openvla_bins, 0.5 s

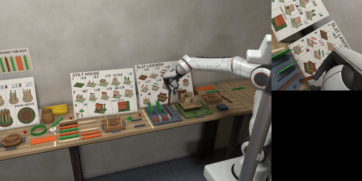R 238 4 1518, 21 75 62, -58 -42 70, 6, tips 22 46 176, 22 86 178, 9 62 105, -14 58 93, -30 55 85. Base. Camera 871, -1 -89 -46

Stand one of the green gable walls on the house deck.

110 135 125 128 65 96 12 128 128 128 128 128 128 128 128 128 128 128 128 128 128 128 128 128 128
